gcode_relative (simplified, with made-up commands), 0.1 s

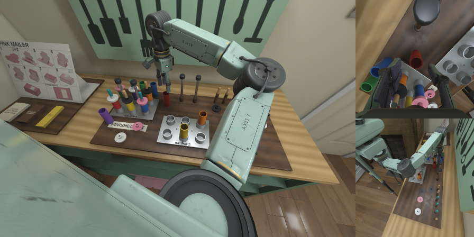R 642 307 147, 0 -1 -100, -57 -82 1, 58. Base. Head 26 52. Camera 224 33 514, 55 27 -79, 44 -90 0

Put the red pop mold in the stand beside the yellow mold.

G91 G1 X-1.0 Y-0.2 Z-2.6
